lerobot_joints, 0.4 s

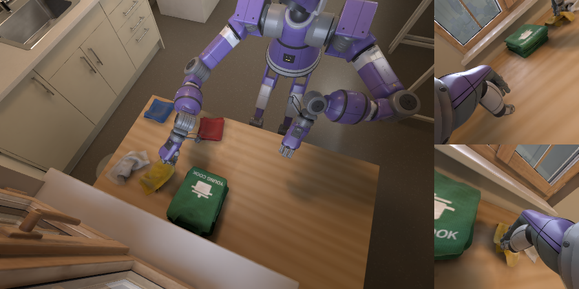R joints 77 36 -43 73 22 -70 50, 682 -316 914, 11 -5 -99, 90 -43 13, 0, tips 15 40 125, 22 51 126, 3 51 126, -13 47 122. L joints 90 51 -72 129 44 -81 64, 464 115 964, 0 -1 -100, -98 18 0, 30, tips 15 -24 124, 21 -69 126, 4 -69 125, -12 -70 121. Torso joints 441. Base. Camera 908 73 1816, -37 -24 -90, -39 92 -8
{"right_j1.pos": 77.3, "right_j2.pos": 35.5, "right_j3.pos": -43.1, "right_j4.pos": 72.9, "right_j5.pos": 21.6, "right_j6.pos": -69.9, "right_j7.pos": 49.9, "right_grip.pos": 0, "right_thumb_x.pos": 15.4, "right_thumb_y.pos": 39.8, "right_thumb_z.pos": 125.2, "right_index_x.pos": 21.8, "right_index_y.pos": 51.2, "right_index_z.pos": 126.0, "right_middle_x.pos": 3.2, "right_middle_y.pos": 50.5, "right_middle_z.pos": 125.8, "right_ring_x.pos": -12.8, "right_ring_y.pos": 47.2, "right_ring_z.pos": 122.0, "left_j1.pos": 90.5, "left_j2.pos": 51.4, "left_j3.pos": -72.3, "left_j4.pos": 129.5, "left_j5.pos": 44.3, "left_j6.pos": -81.3, "left_j7.pos": 64.5, "left_grip.pos": 31, "left_thumb_x.pos": 14.7, "left_thumb_y.pos": -24.2, "left_thumb_z.pos": 124.2, "left_index_x.pos": 20.9, "left_index_y.pos": -69.3, "left_index_z.pos": 125.6, "left_middle_x.pos": 3.9, "left_middle_y.pos": -69.1, "left_middle_z.pos": 125.3, "left_ring_x.pos": -12.4, "left_ring_y.pos": -70.0, "left_ring_z.pos": 121.4, "t1.pos": 441.2, "forward.pos": 0.0, "left.pos": 0.0, "turn_left.pos": 0.0}

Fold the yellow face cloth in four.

{"right_j1.pos": 78.5, "right_j2.pos": 38.3, "right_j3.pos": -41.6, "right_j4.pos": 78.1, "right_j5.pos": 21.9, "right_j6.pos": -70.2, "right_j7.pos": 47.6, "right_grip.pos": 0, "right_thumb_x.pos": 21.4, "right_thumb_y.pos": 86.7, "right_thumb_z.pos": 95.9, "right_index_x.pos": 17.6, "right_index_y.pos": 23.1, "right_index_z.pos": 110.8, "right_middle_x.pos": 4.7, "right_middle_y.pos": 36.4, "right_middle_z.pos": 117.9, "right_ring_x.pos": -12.8, "right_ring_y.pos": 47.1, "right_ring_z.pos": 122.0, "left_j1.pos": 90.4, "left_j2.pos": 51.4, "left_j3.pos": -72.3, "left_j4.pos": 129.4, "left_j5.pos": 44.3, "left_j6.pos": -81.3, "left_j7.pos": 64.4, "left_grip.pos": 31, "left_thumb_x.pos": 14.5, "left_thumb_y.pos": -23.8, "left_thumb_z.pos": 124.2, "left_index_x.pos": 20.9, "left_index_y.pos": -69.5, "left_index_z.pos": 125.6, "left_middle_x.pos": 3.7, "left_middle_y.pos": -69.4, "left_middle_z.pos": 125.8, "left_ring_x.pos": -12.4, "left_ring_y.pos": -70.0, "left_ring_z.pos": 121.5, "t1.pos": 441.2, "forward.pos": 0.0, "left.pos": 0.0, "turn_left.pos": 0.0}
